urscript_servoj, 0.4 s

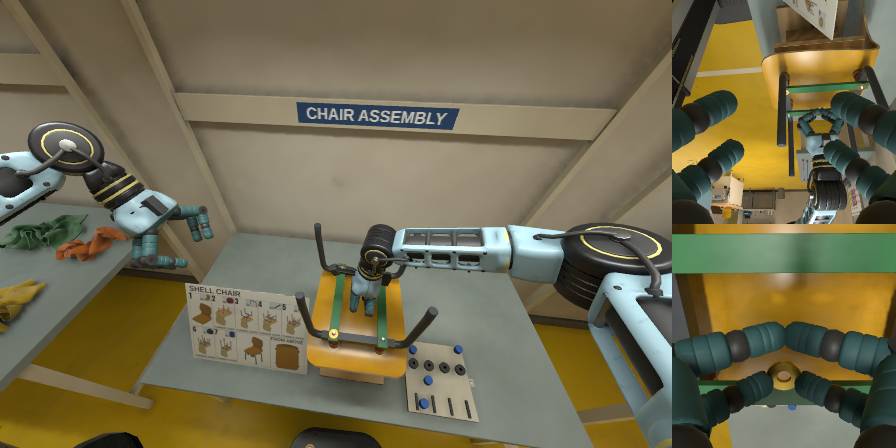R joints 87 24 -108 98 -94 64 -104, 433 -28 1061, 0 12 -99, 100 -4 -1, 0, tips 19 -6 108, 19 7 108, -19 14 109, -19 -15 109. L joints 80 86 -67 111 -60 94 20, 386 307 1281, -7 -45 -89, 99 -16 0, 54, tips 19 35 117, 19 -35 118, -19 -35 118, -19 35 118. Torso joints 920. Base. Camera 136 9 1624, 72 6 -70, 8 -100 0
servoj([1.5104, 0.4271, -1.8903, 1.7108, -1.6448, 1.1213, -1.8085]) # right
rq_move(255) # right
set_thumb([0.019, -0.006, 0.108]) # right
set_index([0.019, 0.007, 0.108]) # right
set_middle([-0.019, 0.014, 0.109]) # right
set_ring([-0.019, -0.015, 0.109]) # right
servoj([1.4009, 1.4935, -1.1709, 1.9363, -1.0476, 1.6357, 0.3542]) # left
rq_move(133) # left
set_thumb([0.019, 0.035, 0.117]) # left
set_index([0.019, -0.035, 0.118]) # left
set_middle([-0.019, -0.035, 0.118]) # left
set_ring([-0.019, 0.035, 0.118]) # left
set_torso([0.920])
set_base([0.000, 0.000, 0.0000])

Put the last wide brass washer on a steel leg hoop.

servoj([1.5238, 0.4597, -1.9205, 1.8910, -1.7237, 1.1283, -1.6431]) # right
set_index([0.019, 0.006, 0.107]) # right
set_middle([-0.019, 0.011, 0.107]) # right
set_ring([-0.019, -0.012, 0.108]) # right
set_thumb([0.019, 0.034, 0.117]) # left
set_ring([-0.019, 0.036, 0.117]) # left
set_base([0.000, 0.000, -0.0001])
